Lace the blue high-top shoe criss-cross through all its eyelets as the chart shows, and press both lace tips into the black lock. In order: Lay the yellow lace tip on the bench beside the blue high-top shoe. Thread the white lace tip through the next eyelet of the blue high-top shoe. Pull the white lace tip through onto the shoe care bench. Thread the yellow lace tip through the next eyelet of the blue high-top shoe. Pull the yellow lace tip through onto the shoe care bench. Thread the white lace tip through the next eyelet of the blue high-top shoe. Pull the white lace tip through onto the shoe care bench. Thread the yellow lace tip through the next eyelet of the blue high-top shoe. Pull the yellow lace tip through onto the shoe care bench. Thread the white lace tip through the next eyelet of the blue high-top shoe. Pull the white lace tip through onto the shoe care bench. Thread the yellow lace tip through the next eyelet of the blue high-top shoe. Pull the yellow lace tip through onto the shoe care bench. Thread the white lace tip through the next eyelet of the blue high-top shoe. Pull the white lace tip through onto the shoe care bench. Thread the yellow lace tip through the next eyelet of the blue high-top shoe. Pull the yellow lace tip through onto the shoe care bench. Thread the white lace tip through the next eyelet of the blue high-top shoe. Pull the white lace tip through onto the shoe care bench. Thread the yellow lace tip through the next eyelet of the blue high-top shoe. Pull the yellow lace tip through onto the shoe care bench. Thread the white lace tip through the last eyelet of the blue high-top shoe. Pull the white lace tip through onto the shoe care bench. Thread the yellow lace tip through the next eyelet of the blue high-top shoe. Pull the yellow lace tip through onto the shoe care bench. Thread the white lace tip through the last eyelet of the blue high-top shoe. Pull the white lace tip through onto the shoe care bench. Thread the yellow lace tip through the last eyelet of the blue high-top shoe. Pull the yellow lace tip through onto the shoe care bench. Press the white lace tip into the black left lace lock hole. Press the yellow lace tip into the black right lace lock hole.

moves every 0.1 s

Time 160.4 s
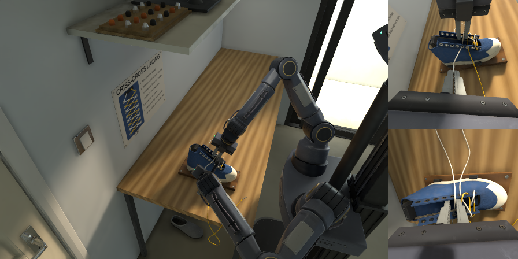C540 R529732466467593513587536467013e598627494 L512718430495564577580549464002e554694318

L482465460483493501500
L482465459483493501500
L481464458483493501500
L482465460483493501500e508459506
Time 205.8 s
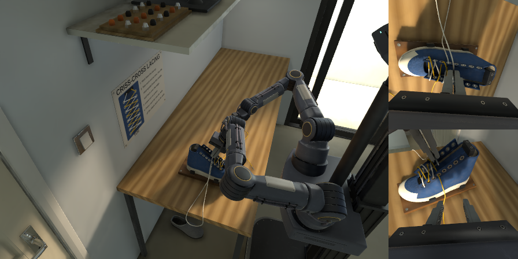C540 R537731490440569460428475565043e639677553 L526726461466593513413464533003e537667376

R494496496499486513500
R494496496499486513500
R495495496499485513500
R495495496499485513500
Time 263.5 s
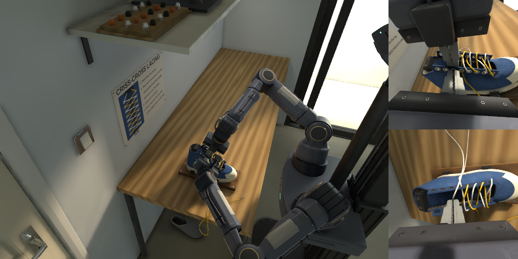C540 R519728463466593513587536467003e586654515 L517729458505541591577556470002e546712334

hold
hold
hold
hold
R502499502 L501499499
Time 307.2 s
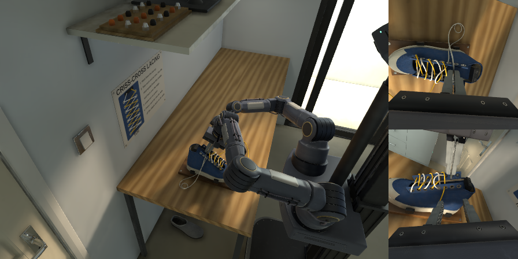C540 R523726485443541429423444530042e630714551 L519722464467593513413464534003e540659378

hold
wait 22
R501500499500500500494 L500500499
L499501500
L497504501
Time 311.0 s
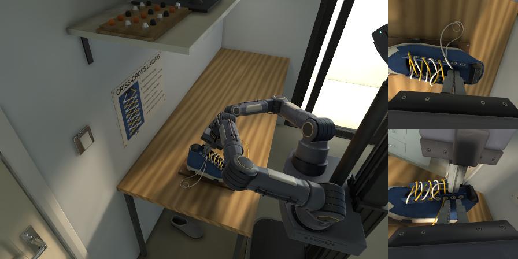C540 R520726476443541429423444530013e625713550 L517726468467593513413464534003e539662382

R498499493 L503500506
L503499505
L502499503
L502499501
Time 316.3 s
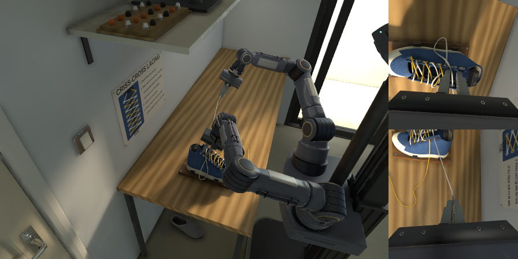C540 R538685534456588485412461529003e640657547 L516724464466593513413464533013e539661379

R515463544515508490500e492469483
R515463544515508490500e489472482
R515463544515508490500e487476482
R515464543515507491500e486480483
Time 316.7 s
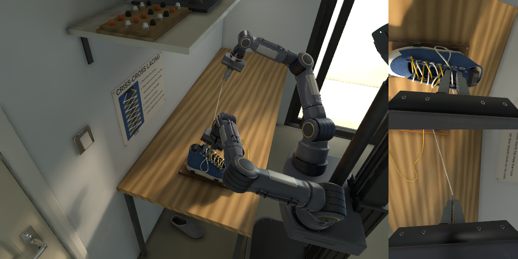C540 R545670552468595508411468531003e636646540 L516724464466593513413464533013e539661379

R516463544516507494500e490482485
R516464544516506498500e497486489
R517464546517504501500e503488491 L502498498
R516466545516502504500e509491494 L503496498
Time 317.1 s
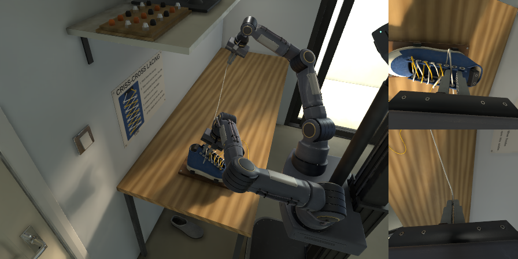C540 R551656570472591530412463530003e635639535 L516724464466593513413464533013e539661379

R515470541514501505500e509494496 L505492497
R513473537510501505500 L508487497
R510477530506501503500 L510485496
R507482523 L510485495
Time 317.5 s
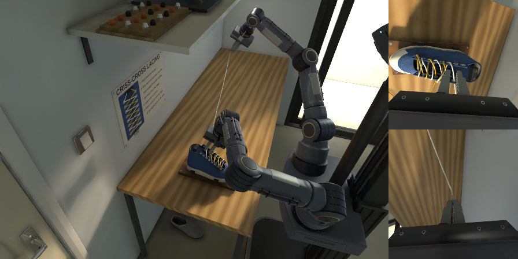C540 R556646585468585541415455526003e636637534 L519719463466593513413464533013e540658378

R505487516 L508487495
R505491511 L506490497
R503495505 L504494498
hold
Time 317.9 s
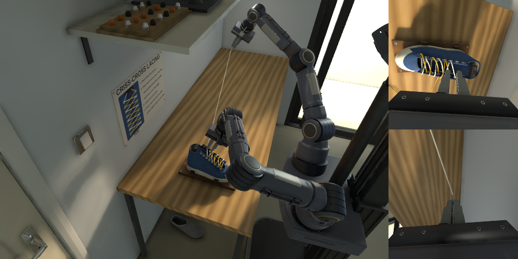C540 R557643590468585541415455526003e633637533 L521716463466593513413464533013e541656377

R501499499501500500500
hold
hold
hold
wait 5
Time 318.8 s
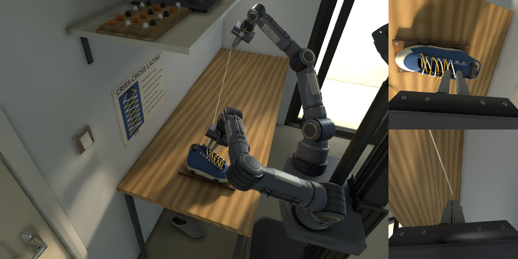C540 R557643590468585542415455526003e633637533 L521716462466593513413464533013e541656377

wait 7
R499498494499501501500 L501499498500502500500
R497498488498502501500 L500498496499505500500
R493498478496505501500 L500497493498509499500
R489499470494508501500 L500497491498512499500
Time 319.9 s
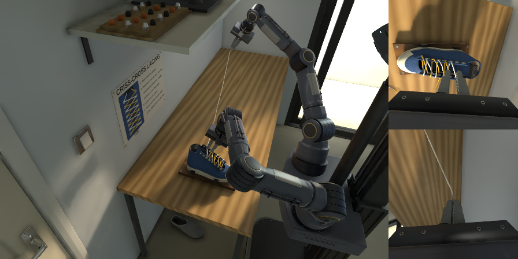C540 R556643586468586540416455530003e632636532 L521716461468594513415465540013e541655375

R485499460492510502500e486498495 L500497489497515499500e498505487
R482499453490511503500e484499494 L499496488496518499500e497506487
R480498449489513503500e481498492 L499496488496519498500e498505488
R479498446488514503500e478497490 L499496487496519499500e499504488
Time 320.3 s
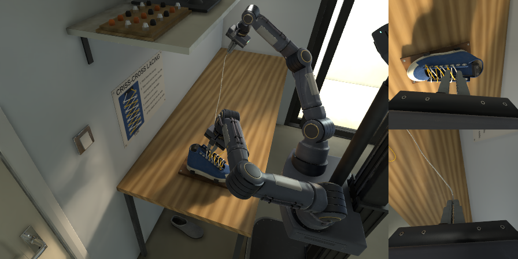C540 R548643568471590534424457549003e626635530 L521714457473595516427469561013e541657370

R479499446489513503500e478498489 L500496487496518499500e499504489
R479499446488513503500e479496485 L500496487495519499500e500504490
R478498446488513503500e478494482 L499495488495519499500e500504491
R478498445488514504500e479493480 L500495488496519499500
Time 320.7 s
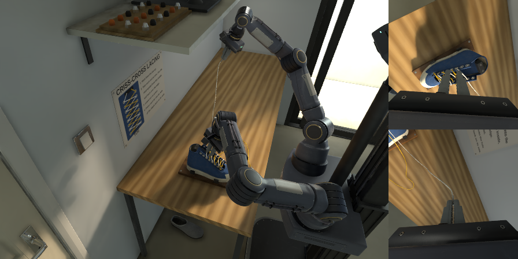C540 R539642547472593524437464569003e618633524 L520713453479596516445474580013e541658365

R478499444488514503500e478496481 L500496487496519498500
R479499447489514503500e477499483 L500496487496519498500
R478502452489514503500e476503485 L499496487495519499500
R477509457490514503500 L500496487495519499500
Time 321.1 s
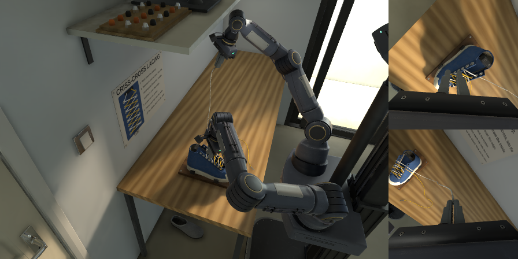C540 R529643525472595515454473585003e609632517 L520711447485598515469481593013e541660361

R475517464490515503500 L500496487496519499500
R474526471491515503500 L500495487496519499500
R473535481492516502500 L500496487495518499500
R472541488493517501500 L500496488495519499500e498505498
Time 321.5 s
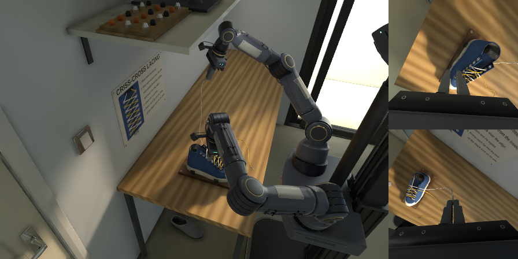C540 R519651514471595510472482594003e602636515 L519710443490599513492486599013e541660359

R472543491494516501500e480520503 L499496488496519498500
R472545492495516501500e480522503 L499496487496518498500
R473546493494517501500e479523501 L500496487495518499500
R472546492494517501500 L500496487495519499500
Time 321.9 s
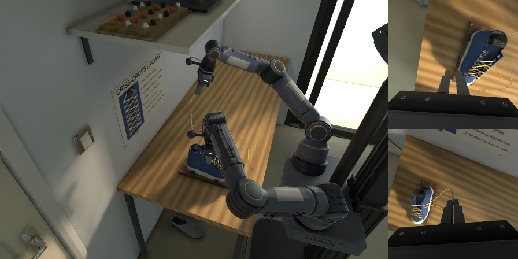C540 R505672510473596508499492600003e594644516 L519709437495600508521493597013e540662357

R472546492494517502500 L500496487496519499500
R472545492495516502500 L499496487496518499500
R474546495495516501500 L499496488496519500500
R477546497495514500500 L499497489497519500529
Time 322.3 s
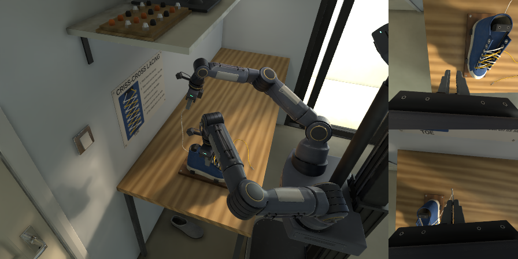C540 R493691507473596507522500598003e585653513 L518707432498600503546498589013e541661356

R483547502496511500500e483528498 L498499492499518502500
R489548506497508499500e487528502 L497501496502517505500
R496550513498505498500e492527507 L497503501505516507500
R501551518499503497500e495526510 L496504504508515508500
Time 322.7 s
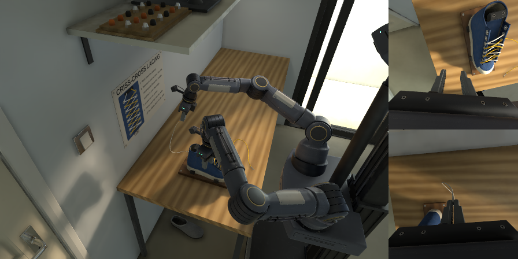C540 R488711510476597505535503594003e580664514 L516708430494600506567500574038e542663352

R504551520500501497500e497526511 L496505506509514509500
R505551521500500497500e498526510 L495506506509514509500
R507548520500500497500e501525510 L496506505509514509500
R510547521e503522513 L496506505509515509500
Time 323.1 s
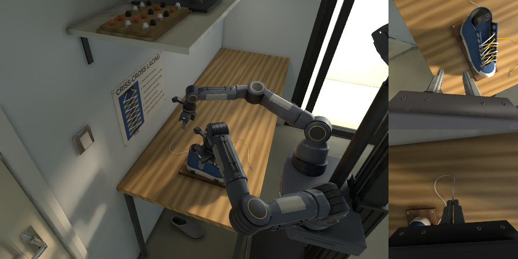C540 R489732518481598505536502593003e580674519 L514710433484596521581500559042e542667346

R515544519501500499500e509519518 L496505506509515510500
R520540518502500501500e515516524 L496505506509515509500
R525534514502500502500e522509527 L497505506509514509500
R528528511501500503500 L497505506509514509500
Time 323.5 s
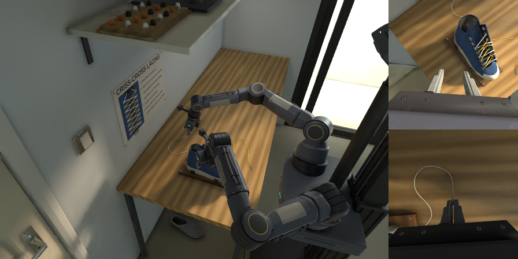C540 R497749526480598507536500593003e586679528 L512713435479590537591505541042e543675339

R531521505501500502500 L497504506509515509500
R532517501501500501500 L497505505510515509500
R533511496 L497505505510514509500
R532508493500500501500 L497505505509514509500
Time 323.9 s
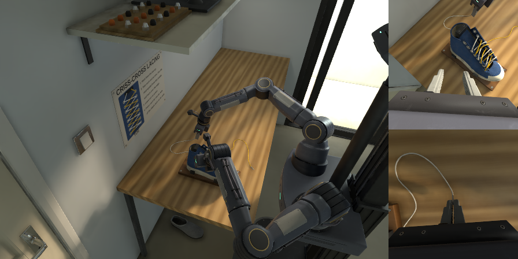C540 R509757526478597509536500593003e596677537 L511715438477581554597512523042e545684333

R529505492e517493511 L498504506509515509500
R524504493e514497509 L498504505509515509500
R517502495 L498505505509515510500
R510501496 L498505505509514510500
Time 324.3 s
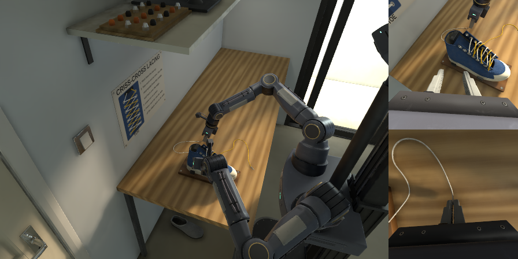C540 R519759523477597509536500593003e603674541 L509717440480571568597524504042e546695329

R505500499 L499504505509514509500
R502499500 L499504505510515509500
L499504505509515509500e505535502
L498504505509515509500e504535506
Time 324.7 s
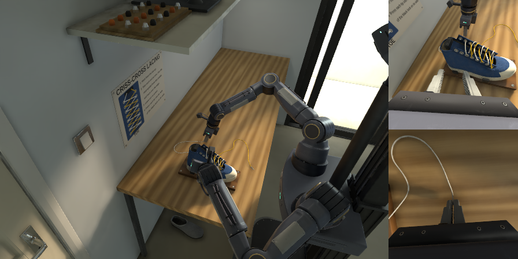C540 R520759523477597508536500593003e603673541 L509719442487559580592536488042e549708328

L499504505509515509500e504533508
L499504504509514509500e504531510
L501506505508513509500
L502507508508512508500
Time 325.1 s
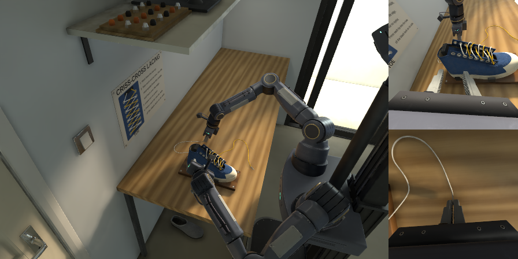C540 R520759523477597508536500593003e603673541 L508721444498547588583549475042e550720332

L503509510506510506500
L504509511504506504500
L504508510502503502500
L504505508
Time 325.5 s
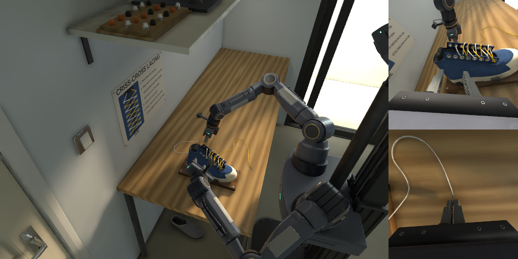C540 R520759523477597508536500593003e603673541 L509725449504541591577556471042e551727336

L502503504
hold
hold
hold
hold
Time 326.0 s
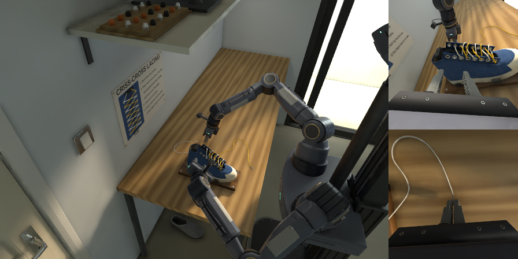C540 R520759523477597508536500593003e603673541 L509726450504541591577556471042e550727336

hold
R501499500
hold
hold
R501499500500500500527
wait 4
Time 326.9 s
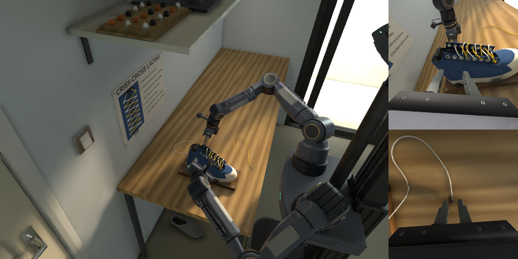C540 R520759523477597508536500593027e603673541 L509726450504541591577556471042e550727336

hold
hold
hold
R501497500
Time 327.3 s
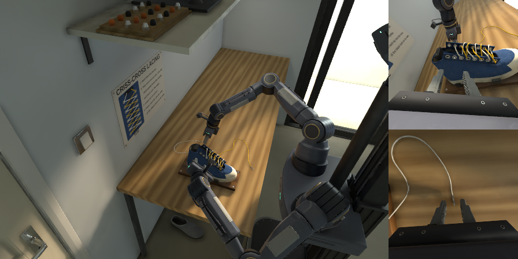C540 R520759523477597508536500593030e603673541 L509726450504541591577556471042e550727336

R502493499
R503486499
R504478498
R508473496500502500500
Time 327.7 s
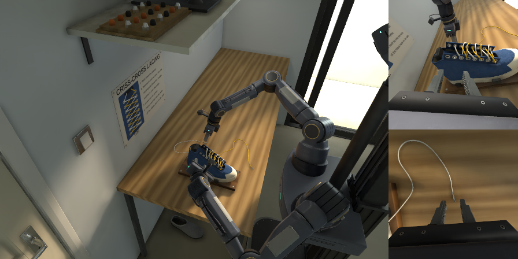C540 R521753523477597509536500593030e605670541 L509726450504541591577556471042e550727336

R513473492499504499500
R520478488498507498500e511483500
R528485483498511498500e512484500
R534493478497514497500e511484499
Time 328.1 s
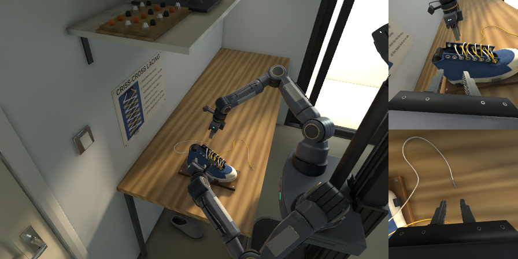C540 R530745517480598509547501588030e609662540 L509726450504541591577556471042e550727336

R538499474496517497500e510484498
R541501472496518496500e509485497
R541502472496518496500e508487497
R541502472496518496500e507487496
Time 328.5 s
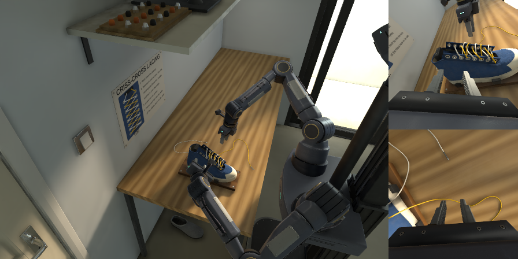C540 R546746506487599507568503573030e614655539 L509726450504541591577556471042e550727337

R542502471496519496500e506487496
R541502471496518496500e505489496
R541502471496518496500e505489496
R541502471496518496500e504490495
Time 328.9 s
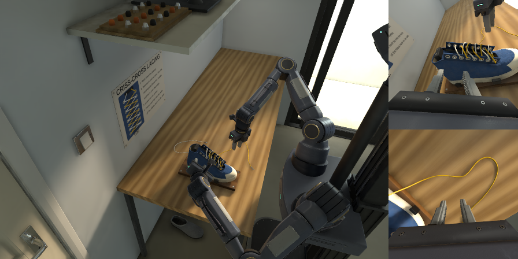C540 R563747494494600505585503553030e616650537 L509726450504541591577556471042e550727337

R540501472496518497500e504490495
R537501475497517497500e502492495
R534501477497515497500e501493496
R527501481497512497500
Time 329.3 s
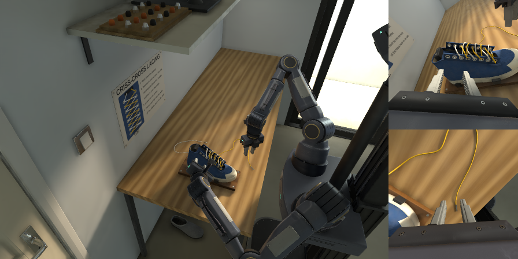C540 R577747484499600501594501533030e618646535 L509726450504541591577556471042e550727337

R518501487498508498500
R510501493499504499500
R505500497 L501499500
hold
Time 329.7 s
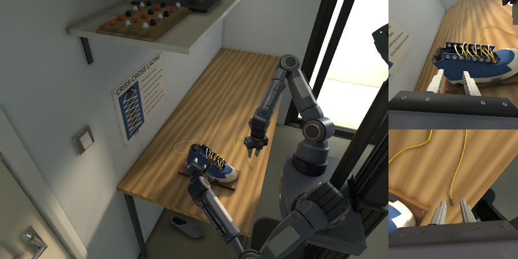C540 R581748481500600500596500527030e617645534 L509726450504541591577556471042e550727337

hold
hold
hold
hold
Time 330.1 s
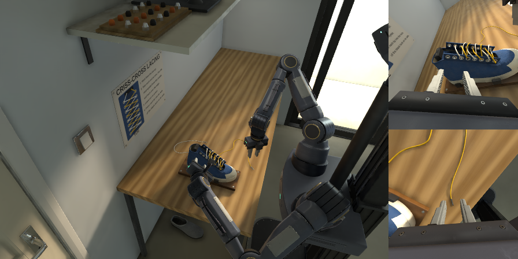C540 R581748481500600500596500528030e618645534 L509726450504541591577556471042e550727337

hold
hold
hold
hold
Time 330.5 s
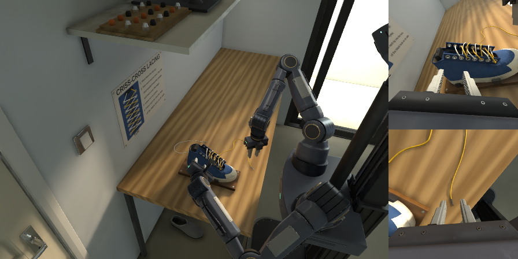C540 R581748481500600500596500528030e618645534 L509726450504541591577556471042e550727337

hold
R500503498500499500494
R500509497500497500500
R499518494500494500500
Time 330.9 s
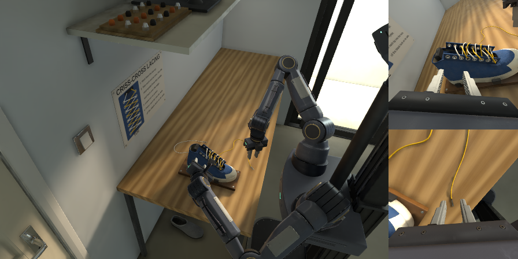C540 R580750480500600500595500530027e616646534 L509726450504541591577556471042e550727337

R499524493500492500500
R499526493500491500494e477525503
R500523494500492500500
R500518496500495500500
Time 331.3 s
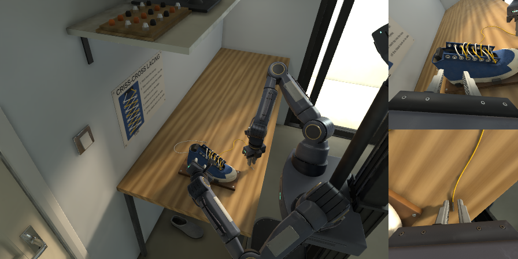C540 R580760478501600500591499541018e607655535 L509726450504542591577556471042e550727337

R500514497
R500509499500499501500
R501504500
R501501500
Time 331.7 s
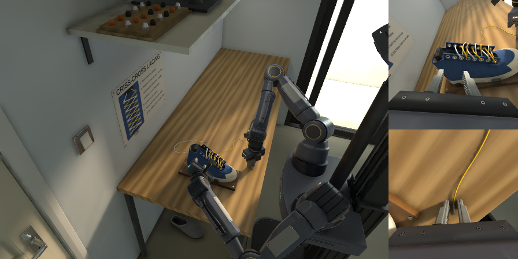C540 R579764477500600500590500543018e604658535 L509726450504541591577556471042e550727337

hold
R501500500500500500494
hold
hold
R501500500500500500496
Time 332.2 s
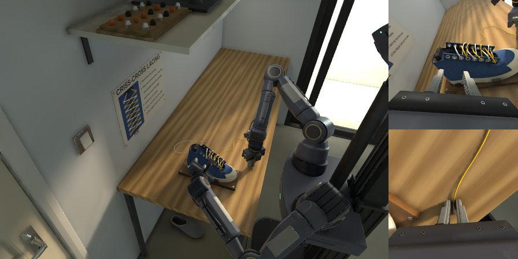C540 R579764477500600500590500543006e604658535 L509726450504541591577556471042e550727337

hold
R501500500500500500497
hold
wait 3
R501494499500500500504
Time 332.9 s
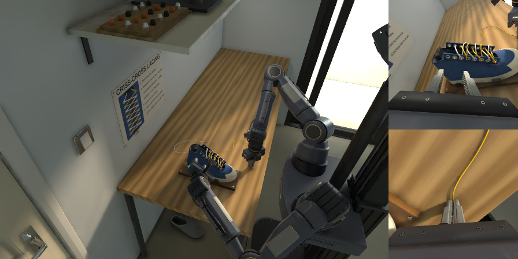C540 R580764477500600500590500543003e604658535 L509726450504541591577556471042e550727337

R500486500
R497475500500502501500
R492468501500504502500e518478498
R484463502500508504500e520478498
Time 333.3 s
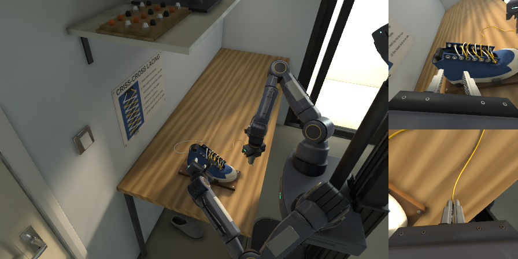C540 R578755478499600500592501540003e609651534 L509726450504541591577556471042e550727337

R475463504499511505500
R467464505499515507500
R463467506499517508500
R461469506500519509500
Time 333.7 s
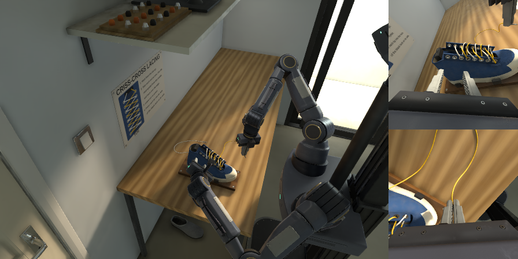C540 R565740480490599500597510522003e615643532 L509726450504541591577556471042e550727337

R461469506500518509500e500491493
R461469506500518509500
R461470507500518508500
R461469507500518509500
